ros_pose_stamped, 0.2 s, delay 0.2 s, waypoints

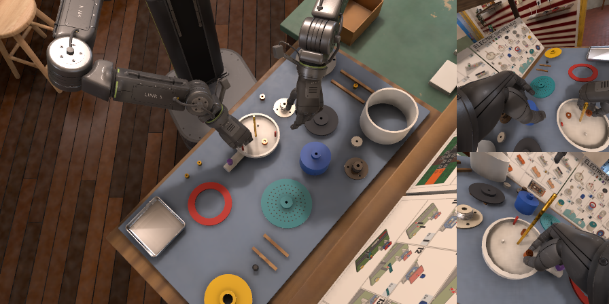R 561 -64 903, -6 16 -98, 94 34 0, 4, tips 13 27 104, 13 50 105, 5 38 53, -8 35 47, -18 35 43. L 624 41 1039, -11 -33 -94, -95 30 1, 24, tips 13 -14 105, 12 -65 106, 5 -36 62, -8 -34 56, -18 -32 50. Base. Camera 983 -206 1904, -37 8 -92, 45 89 -11
right_pose: {position: {x: 0.5614, y: -0.0639, z: 0.9030}, orientation: {x: -0.571, y: -0.816, z: -0.050, w: 0.071}}
right_gripper: {position: 0.0039}
right_thumb: {thumb_x: 0.0130, thumb_y: 0.0273, thumb_z: 0.1041}
right_index: {index_x: 0.0132, index_y: 0.0499, index_z: 0.1051}
right_middle: {middle_x: 0.0054, middle_y: 0.0376, middle_z: 0.0529}
right_ring: {ring_x: -0.0084, ring_y: 0.0353, ring_z: 0.0470}
right_little: {little_x: -0.0183, little_y: 0.0350, little_z: 0.0429}
left_pose: {position: {x: 0.6245, y: 0.0409, z: 1.0390}, orientation: {x: 0.583, y: -0.793, z: 0.100, w: 0.145}}
left_gripper: {position: 0.0240}
left_thumb: {thumb_x: 0.0127, thumb_y: -0.0140, thumb_z: 0.1046}
left_index: {index_x: 0.0124, index_y: -0.0647, index_z: 0.1058}
left_middle: {middle_x: 0.0051, middle_y: -0.0364, middle_z: 0.0619}
left_ring: {ring_x: -0.0080, ring_y: -0.0336, ring_z: 0.0556}
left_little: {little_x: -0.0179, little_y: -0.0323, little_z: 0.0501}
base: {forward: 0.0000, left: 0.0000, turn_left: 0.000}

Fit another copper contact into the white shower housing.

right_pose: {position: {x: 0.5613, y: -0.0635, z: 0.8964}, orientation: {x: -0.571, y: -0.816, z: -0.050, w: 0.071}}
right_gripper: {position: 0.0000}
right_thumb: {thumb_x: 0.0138, thumb_y: 0.0382, thumb_z: 0.1009}
right_index: {index_x: 0.0151, index_y: 0.0398, index_z: 0.1019}
right_middle: {middle_x: 0.0053, middle_y: 0.0370, middle_z: 0.0536}
right_ring: {ring_x: -0.0088, ring_y: 0.0346, ring_z: 0.0475}
right_little: {little_x: -0.0177, little_y: 0.0345, little_z: 0.0433}
left_pose: {position: {x: 0.6244, y: 0.0408, z: 1.0390}, orientation: {x: 0.582, y: -0.793, z: 0.099, w: 0.148}}
left_gripper: {position: 0.0239}
left_thumb: {thumb_x: 0.0128, thumb_y: -0.0138, thumb_z: 0.1046}
left_index: {index_x: 0.0123, index_y: -0.0645, index_z: 0.1058}
left_middle: {middle_x: 0.0050, middle_y: -0.0365, middle_z: 0.0621}
left_little: {little_x: -0.0176, little_y: -0.0323, little_z: 0.0494}
base: {forward: -0.0003, left: 0.0002, turn_left: 0.000}
